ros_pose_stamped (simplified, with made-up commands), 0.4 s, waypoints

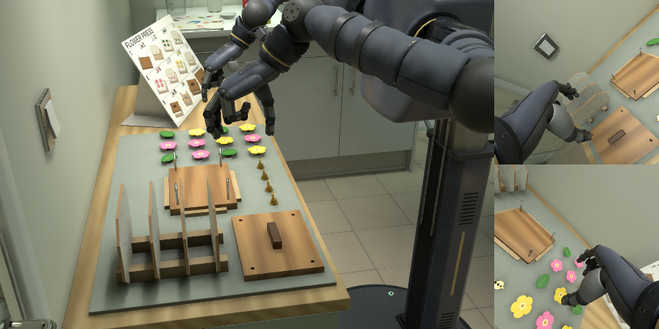R 457 -211 173, 0 0 -100, 99 15 0, 53, tips 15 0 125, 15 92 126, 6 43 75, -10 40 66, -21 39 60. L 469 237 265, 0 0 -100, -98 18 0, 77, tips 15 0 124, 24 -90 125, 6 -94 125, -10 -40 66, -21 -39 60. Base. Camera 594 1087 635, -13 -88 -46, -99 17 -3
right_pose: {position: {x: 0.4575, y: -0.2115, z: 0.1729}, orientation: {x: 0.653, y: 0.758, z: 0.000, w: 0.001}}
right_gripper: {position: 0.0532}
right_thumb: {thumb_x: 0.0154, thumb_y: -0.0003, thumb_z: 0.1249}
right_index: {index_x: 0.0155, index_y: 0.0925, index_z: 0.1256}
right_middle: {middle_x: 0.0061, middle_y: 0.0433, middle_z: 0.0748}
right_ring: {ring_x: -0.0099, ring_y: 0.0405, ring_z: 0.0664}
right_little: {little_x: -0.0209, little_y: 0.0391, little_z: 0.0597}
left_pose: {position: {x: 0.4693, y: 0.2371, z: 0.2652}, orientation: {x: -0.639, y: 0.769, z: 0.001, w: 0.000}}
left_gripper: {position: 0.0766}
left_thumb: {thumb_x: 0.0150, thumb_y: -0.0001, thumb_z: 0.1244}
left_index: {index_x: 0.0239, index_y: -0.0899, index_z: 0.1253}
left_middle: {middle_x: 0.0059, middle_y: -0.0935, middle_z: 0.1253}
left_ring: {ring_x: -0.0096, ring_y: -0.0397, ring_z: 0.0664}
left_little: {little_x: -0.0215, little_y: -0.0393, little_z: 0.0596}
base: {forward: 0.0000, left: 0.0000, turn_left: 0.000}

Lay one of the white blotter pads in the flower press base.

right_pose: {position: {x: 0.4550, y: -0.2417, z: 0.1408}, orientation: {x: 0.668, y: 0.744, z: -0.001, w: 0.000}}
right_gripper: {position: 0.0316}
right_thumb: {thumb_x: 0.0155, thumb_y: 0.0142, thumb_z: 0.1088}
right_index: {index_x: 0.0160, index_y: 0.0787, index_z: 0.1087}
right_middle: {middle_x: 0.0059, middle_y: 0.0433, middle_z: 0.0746}
right_ring: {ring_x: -0.0100, ring_y: 0.0399, ring_z: 0.0665}
right_little: {little_x: -0.0206, little_y: 0.0391, little_z: 0.0596}
left_pose: {position: {x: 0.4840, y: 0.2404, z: 0.2471}, orientation: {x: -0.655, y: 0.756, z: 0.001, w: 0.000}}
left_gripper: {position: 0.0397}
left_thumb: {thumb_x: 0.0151, thumb_y: -0.0198, thumb_z: 0.1244}
left_index: {index_x: 0.0239, index_y: -0.0701, index_z: 0.1255}
left_middle: {middle_x: 0.0058, middle_y: -0.0735, middle_z: 0.1253}
left_ring: {ring_x: -0.0097, ring_y: -0.0398, ring_z: 0.0665}
left_little: {little_x: -0.0210, little_y: -0.0390, little_z: 0.0599}
